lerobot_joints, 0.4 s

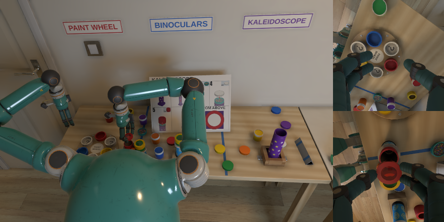R joints 139 34 -71 110 111 -92 113, 337 67 166, 0 -1 -100, 100 -8 0, 36, tips 0 -27 146, 12 26 146, -12 26 146. L joints 148 110 -92 121 -66 103 72, 390 361 205, -1 0 -100, 88 48 0, 50, tips 0 34 145, 12 -33 146, -12 -33 147. Torso joints 318. Base. Camera -394 -253 984, 73 13 -67, 12 -99 -7
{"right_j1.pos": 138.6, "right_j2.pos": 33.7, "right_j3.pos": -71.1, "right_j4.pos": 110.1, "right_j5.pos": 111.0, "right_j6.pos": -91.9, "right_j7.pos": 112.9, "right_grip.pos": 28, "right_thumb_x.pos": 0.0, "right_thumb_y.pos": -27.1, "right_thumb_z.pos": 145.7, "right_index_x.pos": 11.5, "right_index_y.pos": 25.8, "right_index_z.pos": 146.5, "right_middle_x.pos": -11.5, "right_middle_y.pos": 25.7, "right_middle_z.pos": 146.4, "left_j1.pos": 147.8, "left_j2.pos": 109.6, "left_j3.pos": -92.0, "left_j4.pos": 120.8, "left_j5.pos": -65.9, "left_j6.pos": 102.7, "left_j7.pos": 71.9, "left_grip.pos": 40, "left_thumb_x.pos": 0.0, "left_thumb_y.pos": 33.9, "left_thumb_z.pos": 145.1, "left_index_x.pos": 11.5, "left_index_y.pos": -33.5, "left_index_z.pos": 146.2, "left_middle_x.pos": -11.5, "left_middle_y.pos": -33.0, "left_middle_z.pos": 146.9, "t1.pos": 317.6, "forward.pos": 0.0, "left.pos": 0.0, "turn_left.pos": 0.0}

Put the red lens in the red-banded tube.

{"right_j1.pos": 137.5, "right_j2.pos": 32.1, "right_j3.pos": -72.3, "right_j4.pos": 110.0, "right_j5.pos": 109.0, "right_j6.pos": -90.4, "right_j7.pos": 113.5, "right_grip.pos": 17, "right_thumb_x.pos": 0.0, "right_thumb_y.pos": -22.5, "right_thumb_z.pos": 144.7, "right_index_x.pos": 11.5, "right_index_y.pos": 22.5, "right_index_z.pos": 145.7, "right_middle_x.pos": -11.5, "right_middle_y.pos": 22.8, "right_middle_z.pos": 145.7, "left_j1.pos": 147.8, "left_j2.pos": 109.6, "left_j3.pos": -92.1, "left_j4.pos": 120.8, "left_j5.pos": -65.9, "left_j6.pos": 102.7, "left_j7.pos": 71.9, "left_grip.pos": 40, "left_thumb_x.pos": 0.0, "left_thumb_y.pos": 33.4, "left_thumb_z.pos": 145.4, "left_index_x.pos": 11.5, "left_index_y.pos": -33.3, "left_index_z.pos": 146.1, "left_middle_x.pos": -11.5, "left_middle_y.pos": -33.4, "left_middle_z.pos": 146.9, "t1.pos": 317.6, "forward.pos": 0.0, "left.pos": 0.0, "turn_left.pos": 0.0}
